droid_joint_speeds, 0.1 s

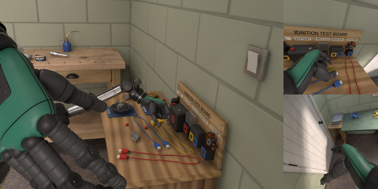R joints 34 123 26 116 -77 86 -46, 440 -319 444, 71 34 -62, 20 -94 -29, 96, tips 15 -12 123, 21 106 124, 4 106 125, -13 107 122, -28 104 102. L joints 31 48 10 88 75 -65 22, 611 402 93, 25 -65 -72, -95 -29 -7, 14, tips 15 -26 125, 16 -67 126, 6 -43 74, -10 -40 66, -21 -39 60. Torso joints 179. Base. Camera 468 -577 598, 5 93 -36, 100 -4 3

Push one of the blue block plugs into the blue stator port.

[0.00, -0.01, -0.01, 0.00, -0.01, 0.00, 0.00, 0.00, 0.000, 0.000, 0.000, 0.000, 0.000, 0.000, 0.000, 0.000, 0.000, 0.000, 0.000, 0.000, 0.000, 0.000, 0.000, -0.04, 0.04, -0.01, -0.12, -0.02, -0.06, 0.02, 0.85, 0.000, 0.000, 0.000, 0.000, 0.000, 0.000, 0.000, 0.000, 0.000, 0.000, 0.000, 0.000, 0.000, 0.000, 0.000, 0.000, 0.000, 0.000, 0.00]
